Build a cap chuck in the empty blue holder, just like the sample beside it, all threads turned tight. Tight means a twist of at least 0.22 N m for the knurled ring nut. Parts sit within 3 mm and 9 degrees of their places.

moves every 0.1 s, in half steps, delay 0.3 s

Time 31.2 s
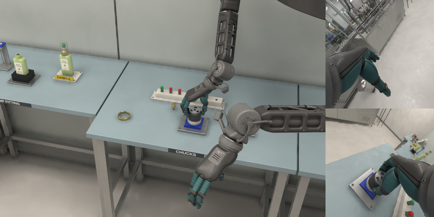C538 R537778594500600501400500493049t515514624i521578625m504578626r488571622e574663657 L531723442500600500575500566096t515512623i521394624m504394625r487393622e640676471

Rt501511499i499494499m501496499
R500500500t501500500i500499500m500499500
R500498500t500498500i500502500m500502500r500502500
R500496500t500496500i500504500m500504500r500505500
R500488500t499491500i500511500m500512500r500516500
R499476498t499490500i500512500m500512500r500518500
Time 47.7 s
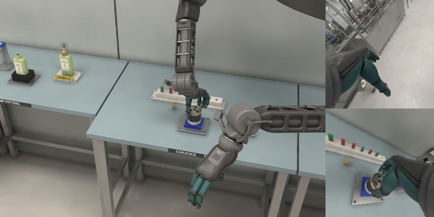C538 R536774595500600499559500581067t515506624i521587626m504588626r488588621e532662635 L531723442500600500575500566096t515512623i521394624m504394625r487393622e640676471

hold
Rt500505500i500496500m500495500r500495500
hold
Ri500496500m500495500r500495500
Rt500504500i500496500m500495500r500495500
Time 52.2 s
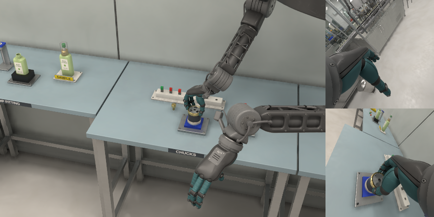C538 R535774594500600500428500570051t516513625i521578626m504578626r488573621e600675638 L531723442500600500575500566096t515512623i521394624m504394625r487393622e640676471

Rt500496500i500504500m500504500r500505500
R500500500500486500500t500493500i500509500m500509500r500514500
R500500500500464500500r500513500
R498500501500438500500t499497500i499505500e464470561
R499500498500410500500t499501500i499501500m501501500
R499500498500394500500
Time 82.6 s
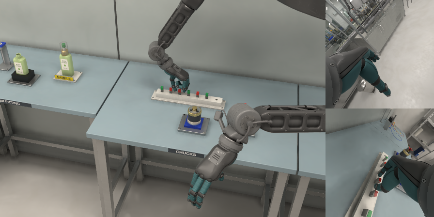C538 R523782642500600499597500474014t515527624i516567625m507543574r490540566e546660651 L531723442500600500575500566096t515512623i521394624m504394625r487393622e640676471

Ri500496500
Rt500504500i500495500
Rt500504500i500495500
Rt500504500i501495500
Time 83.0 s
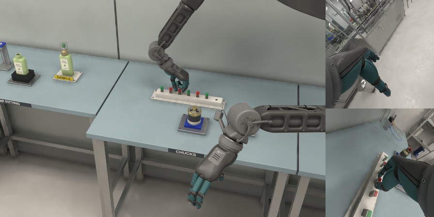C538 R523782642500600499597500474007t515531624i516563625m507543574r490540566e546660651 L531723442500600500575500566096t515512623i521394624m504394625r487393622e640676471

Rt500501499i500498499
Rt500506498i501493498m500500499r500500498
Rt501511496i502489496m500500497r500500497
Rt501513496i502488496
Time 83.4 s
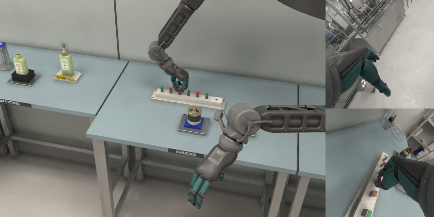C538 R523782642500600499597500474002t515534625i516559626m507543574r490540566e546660651 L531723442500600500575500566096t515512623i521394624m504394625r487393622e640676471

R500496500t501513496i502488496m500500497r500500497
R500482500m500500497r500500497
R500468500m500500497e505474530
R502456495t502512496m500500497r500500497e506464536
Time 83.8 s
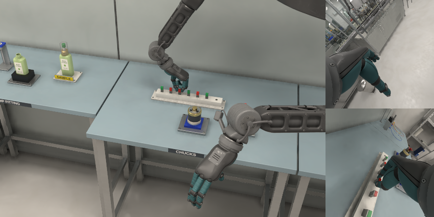C538 R523782642500600499597500474000t515535624i516557625m507543571r490540564e546660651 L531723442500600500575500566096t515512623i521394624m504394625r487393622e640676471

R507450480500502500500
R515446451501502502500m500500497r500501497
R527446425500504504500
R534450407500504506500
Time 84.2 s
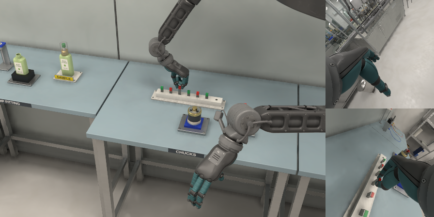C538 R523776641500600500596500474000t515535624i516557626m507543568r490540560e547655656 L531723442500600500575500566096t515512623i521394624m504394625r487393622e640676471

R538454399500504506500i502488495m500501498r500501498
R538460393500506504500
R537466397501506504500
R531476410501504504500m500501498r500501499e502516493
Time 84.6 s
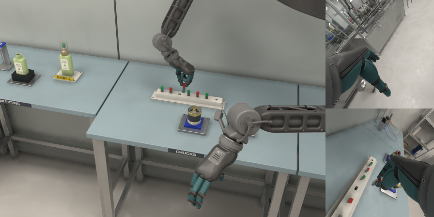C538 R528764627496600501596504471000t515536624i516557626m507543565r490541558e545643663 L531723442500600500575500566096t515512623i521394624m504394625r487393622e640676471

R524488424499502503500
R518502448498502501500
R511510468
R506510487
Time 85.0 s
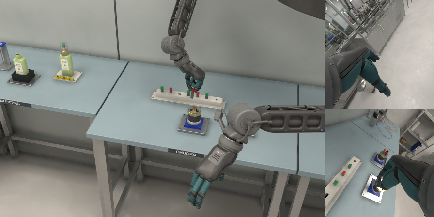C538 R536757606492600502594508468000t515536624i516557625m507545564r490542556e544642663 L531723442500600500575500566096t515512623i521394624m504394625r487393622e640676471

hold
hold
hold
R499510498503498501500
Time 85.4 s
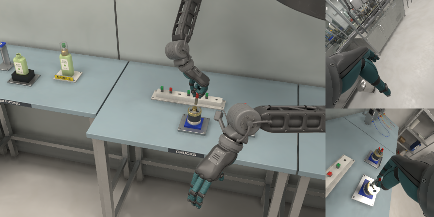C538 R539758598492600501594508467001t515536624i516557625m507545562r490543555e545647661 L531723442500600500575500566096t515512623i521394624m504394625r487393622e640677471

R499520498503494501500
R499518498
R498512501
R502508499
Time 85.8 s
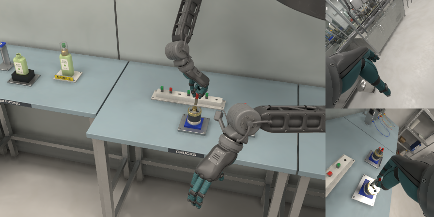C538 R539759598491600502594509468001t515536624i516557625m507545562r490543555e545648660 L531723442500600500575500566096t515512623i521394624m504394625r487393622e640677471

R504506499
R499506503498500494500
R493506503496500489500
hold
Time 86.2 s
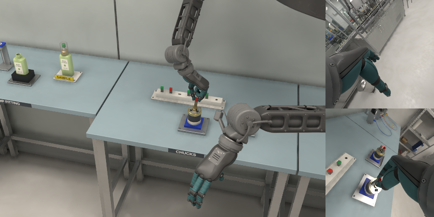C538 R539762597491600502595509470001t515536624i516557625m507545562r490543555e546651659 L531723442500600500575500566096t515512623i521394624m504394625r487393622e640677471

R497500499499500496500
hold
hold
R496512501500500496500
